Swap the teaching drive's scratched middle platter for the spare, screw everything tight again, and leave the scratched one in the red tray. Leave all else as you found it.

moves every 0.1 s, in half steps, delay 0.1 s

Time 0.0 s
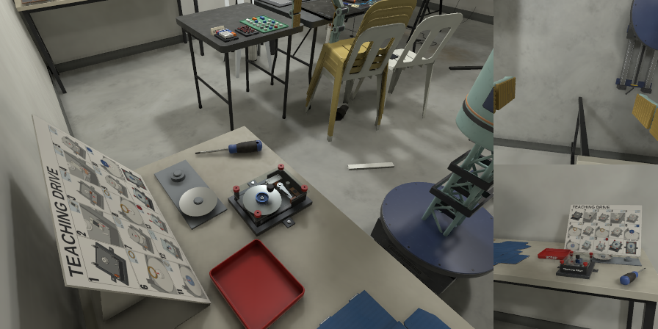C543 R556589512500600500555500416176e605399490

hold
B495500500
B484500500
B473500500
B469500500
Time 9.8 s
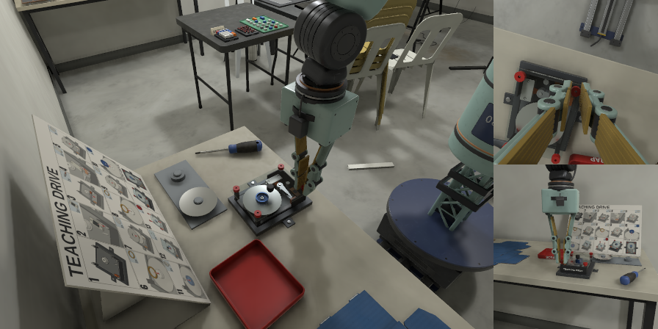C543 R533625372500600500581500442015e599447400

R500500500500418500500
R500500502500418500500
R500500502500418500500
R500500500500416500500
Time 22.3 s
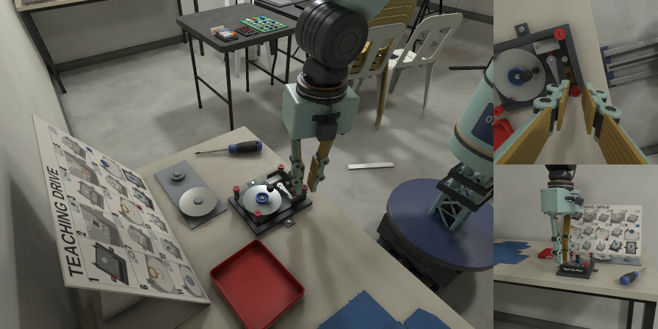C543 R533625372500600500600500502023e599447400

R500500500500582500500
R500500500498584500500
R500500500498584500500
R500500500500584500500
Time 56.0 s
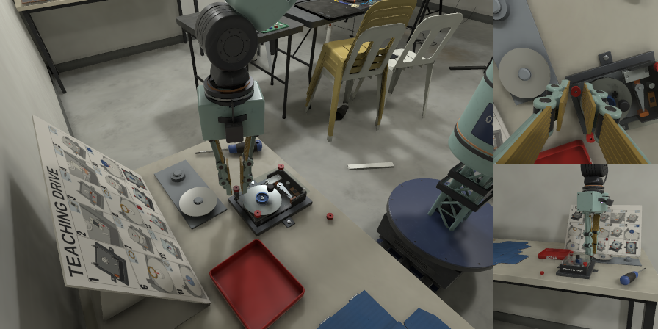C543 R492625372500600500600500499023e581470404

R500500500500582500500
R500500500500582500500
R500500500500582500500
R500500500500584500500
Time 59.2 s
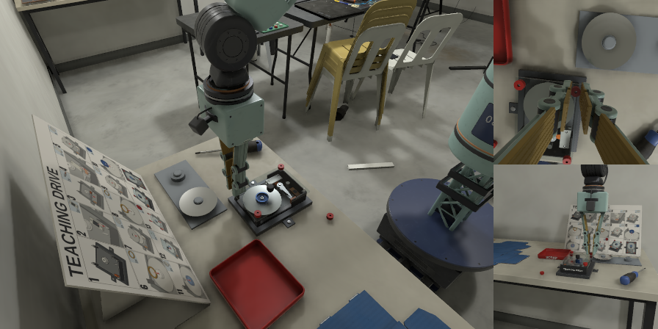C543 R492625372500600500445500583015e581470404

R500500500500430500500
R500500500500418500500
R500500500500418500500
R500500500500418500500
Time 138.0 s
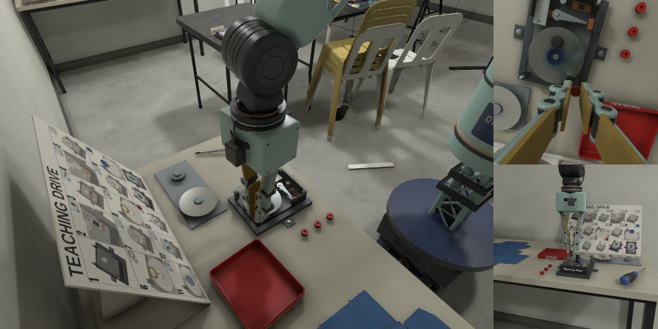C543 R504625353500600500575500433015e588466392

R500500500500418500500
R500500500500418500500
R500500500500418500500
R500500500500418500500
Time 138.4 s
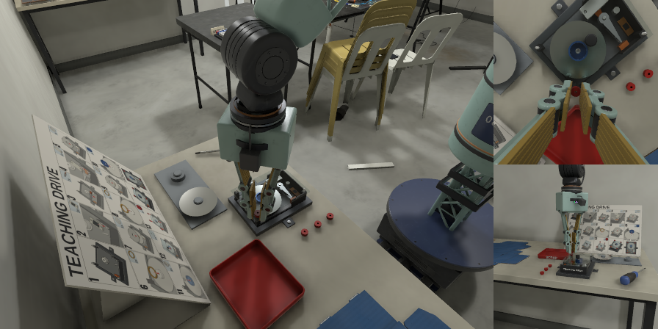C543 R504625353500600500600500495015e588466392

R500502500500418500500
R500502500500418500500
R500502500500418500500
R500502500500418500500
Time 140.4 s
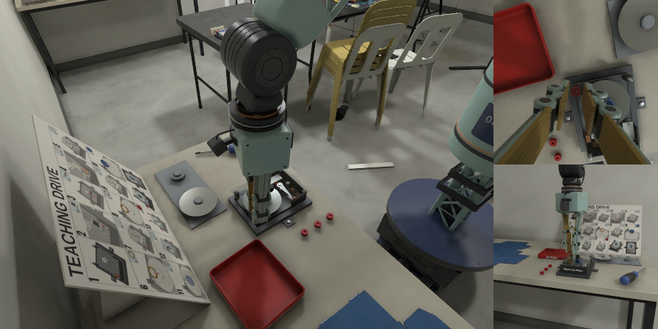C543 R504625353500600500477500597023e588467392

R500500500500562500500
R500500500500580502500
R500500500500584502500
R500498500500584500500
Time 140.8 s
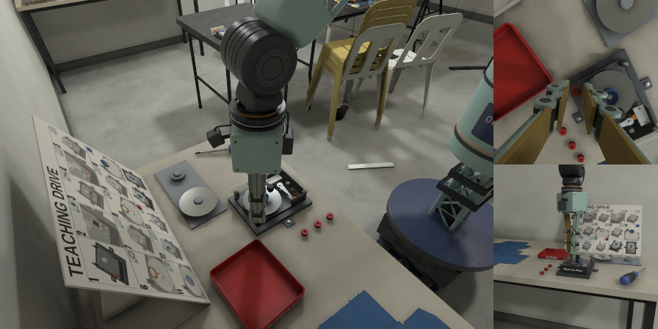C543 R504625353499600500529500596023e588466392

R500502500500584500500
R500502500500582500500
R502500500500582500500
R500500500500584500500
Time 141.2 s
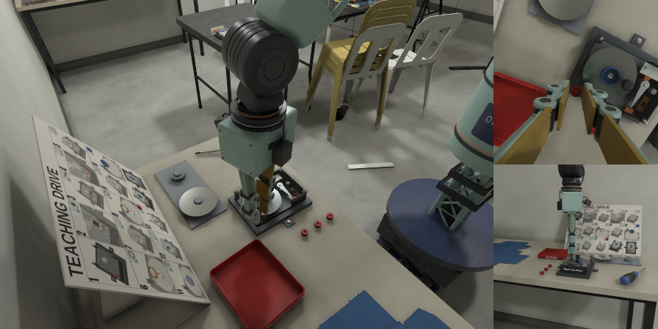C543 R504625353500600500574500567023e588466392

R500500500498584500500
R500500500498582500500
R500498500500582500500
R500500498500584500500
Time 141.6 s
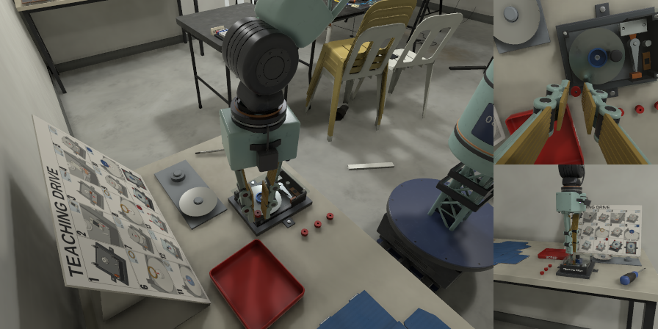C543 R504625353500600500600500504023e588466392

R500500500500584500500
R500500502500584498500
R500500500500582498500
R500502500500582500500
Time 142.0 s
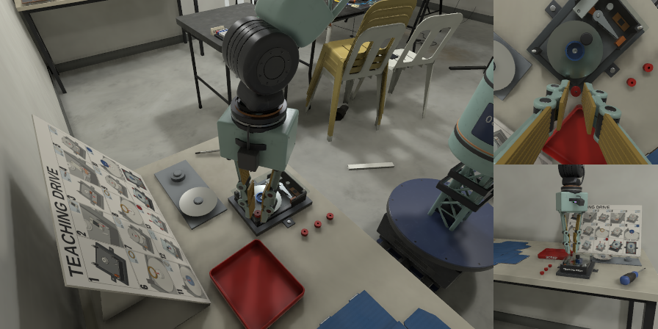C543 R504625353500600500587500451023e588466392

R500500500500582500500
R500498500500584500500
R500500500500584500500
R500500498500584500500
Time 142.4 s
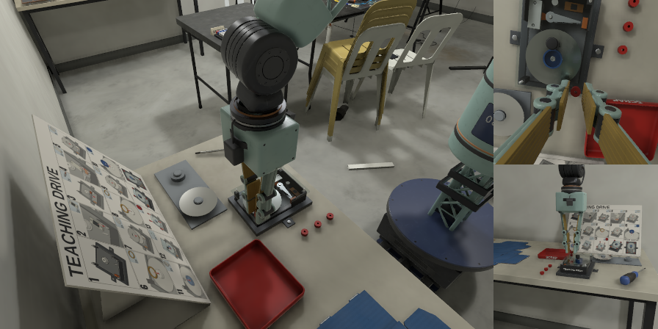C543 R504625353500600500543500410023e588466392

R500500500500582500500
R500500500500582500500
R500500500500584500500
R500500500500584500500
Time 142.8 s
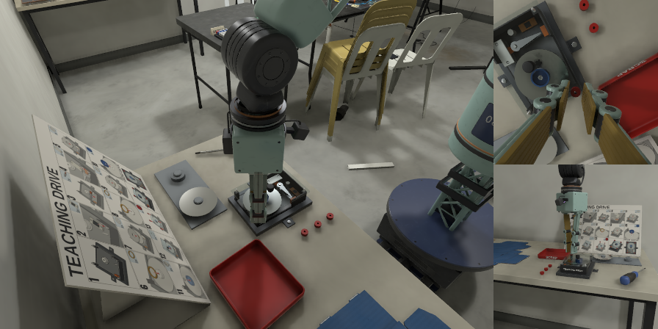C543 R504625353500600500483500402023e588466392

R500500500500584500500
R500500500500582500500
R500500500500582500500
R500500500500584500500
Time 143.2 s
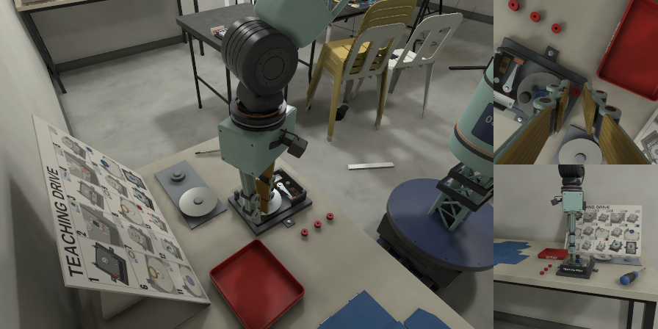C543 R504625353500600500423500436023e588466392

R500500500500584500500
R500500500500582500500
R500500500500582500500
R500500500500584500500
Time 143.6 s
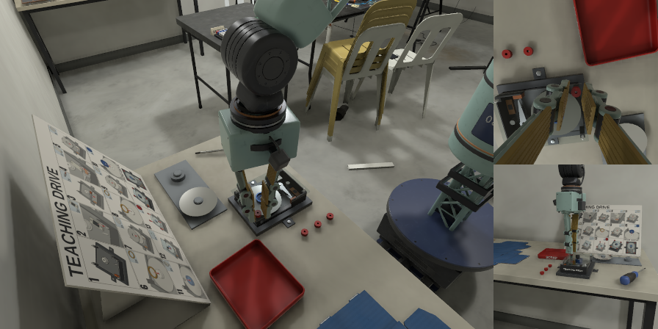C543 R504625353500600500401500484023e588467392

R500500500500584500500
R500500500500582500500
R500498500500582502500
R500500500500584502500
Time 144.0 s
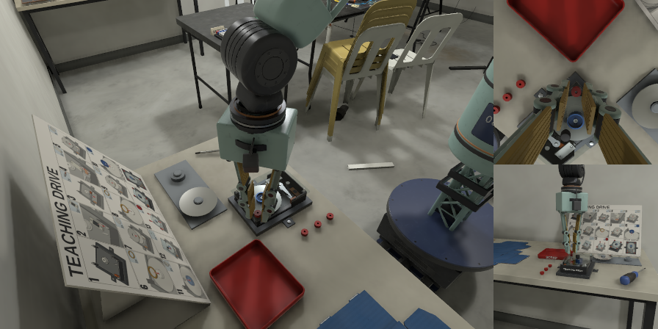C543 R504625353500600500411500545023e588466392

R500500500500578500485
R500502500500548500500
R500500500500518500500
hold
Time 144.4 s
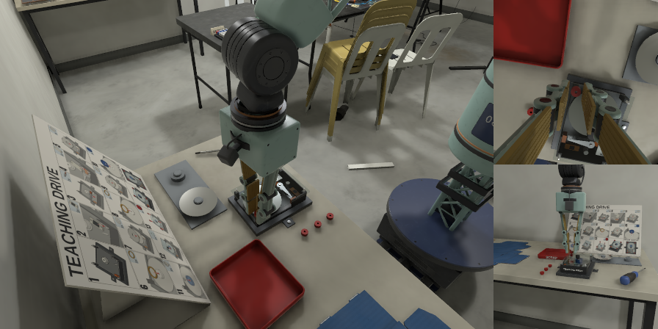C543 R504625353500600500439500580017e588466392

hold
hold
R500498500500492500500
R500498500500464500500
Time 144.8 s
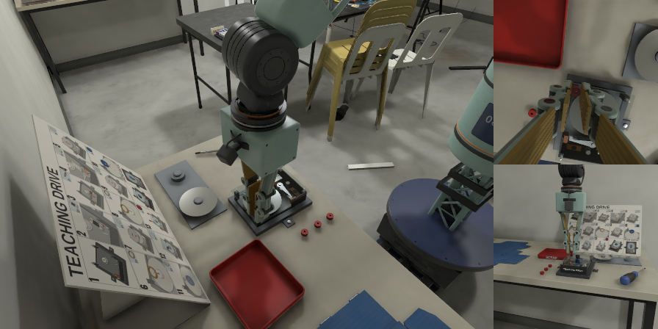C543 R504625353500600500439500579015e588466392

R500498500500434500500
R500498500500420500500
R500498500500418500500
R500498500500418500500
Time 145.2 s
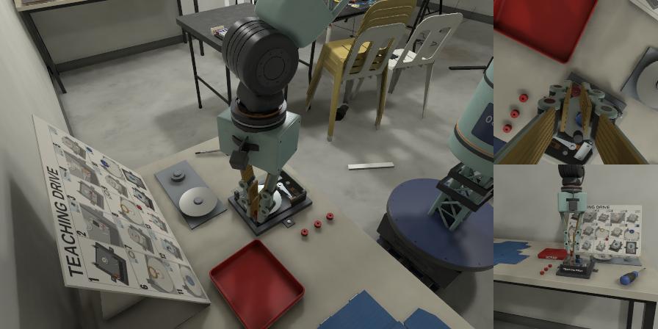C543 R504625353500600500409500542015e588466392

R500498498500416500500
R500498498500416500500
R500498498500416500500
R500498500500418500500
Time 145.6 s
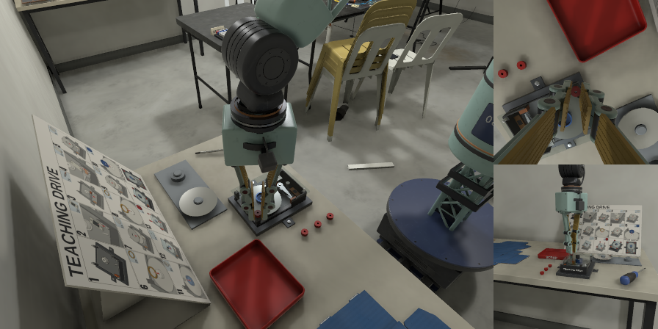C543 R504625353500600500402500482015e588466392

R500498500500418500500
R500500500500416500500
R500500498500416500500
R500500498500416500500
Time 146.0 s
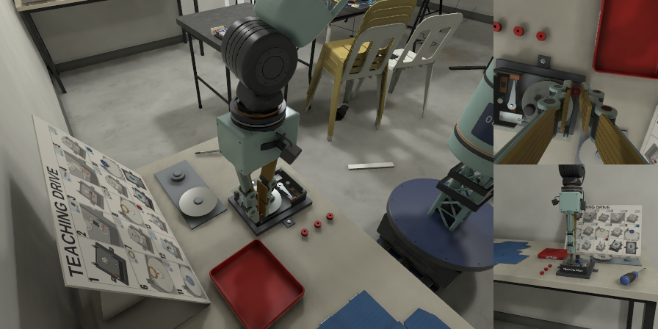C543 R504625353500600500431500428015e588466392

R500500498500418500500
R500500500500418500500
R500500500500416500500
R500500500500416500500
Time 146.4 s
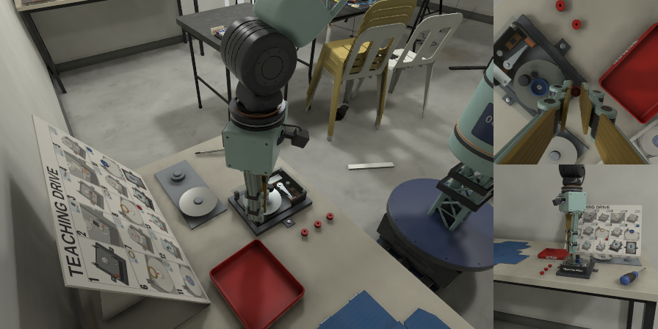C543 R504625353500600500485500401015e588467392

R502500498500416502500
R502500500500416502500
R500500500500416500500
R500500500502418498500
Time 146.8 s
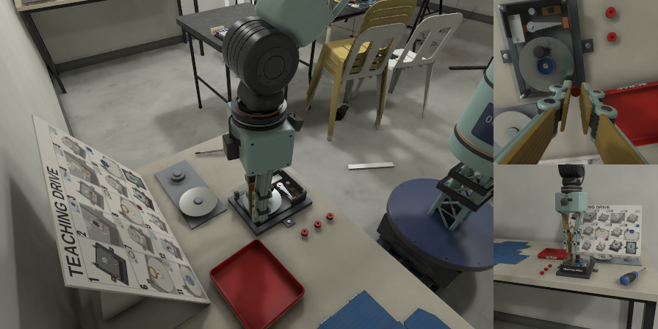C543 R504625353499600499546500411015e588466392

R500500500502418500500
R502500500500416502500
R500500500500416500500
R500500500500418500500
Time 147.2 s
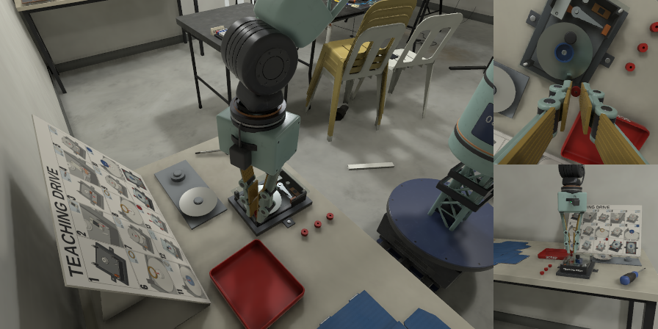C543 R504625353499600499589500454015e588466392

R500500500500418500500
R500500500500416500500
R500500500500416500500
R500500500500416500500
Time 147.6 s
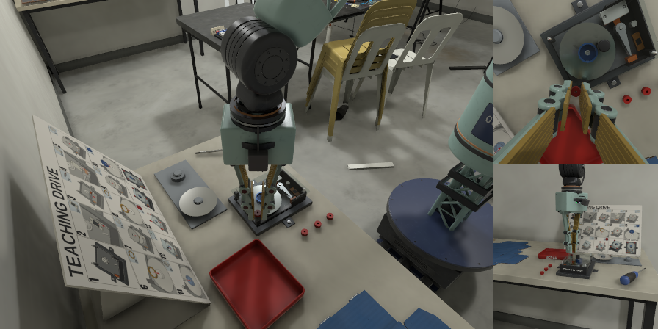C543 R504625353500600500599500514015e588466392

R500500500500418500500
R500500500500418502500
R500500500500416502500
R500500500500416500500
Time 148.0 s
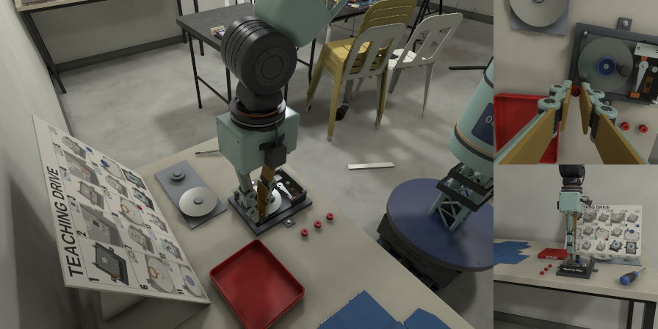C543 R504625353500600500573500569015e588466392

R500500500500418500500
R500500500500418500500
R500500500500416502500
R500500500500416502500
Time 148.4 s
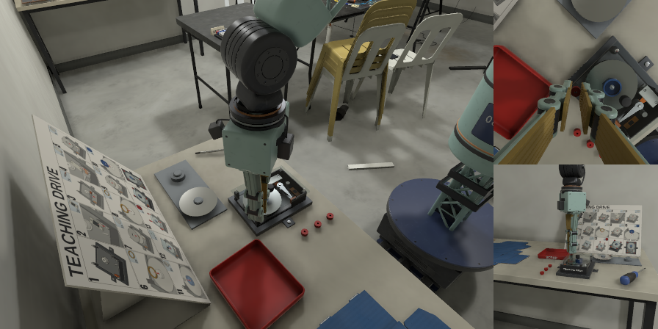C543 R504625353500600500519500598015e588466392

R500500500500426500500
R500500500500458500500
hold
hold
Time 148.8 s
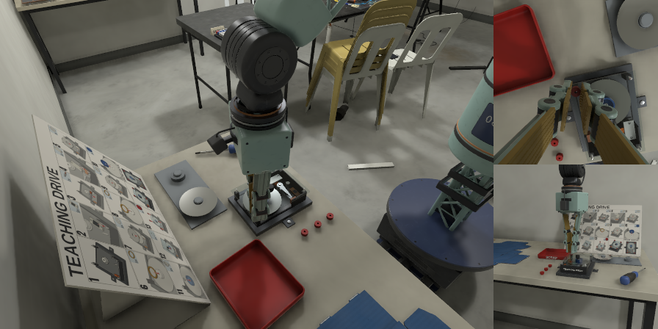C543 R504625353500600499477500597015e588466392

R500500500500500500510
R500500500500500500508
hold
hold
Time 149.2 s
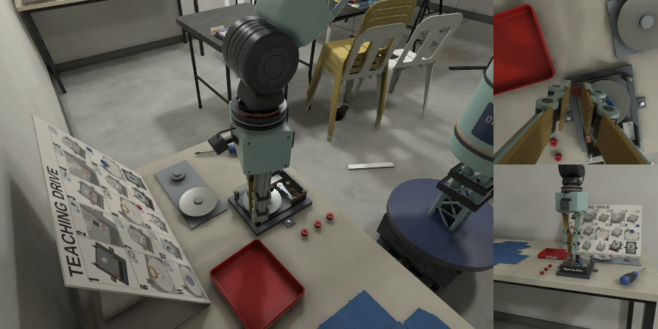C543 R504625353499600499477500597025e588466392

hold
R500500500500524500500
R500500500500558500500
R500500500500578498500
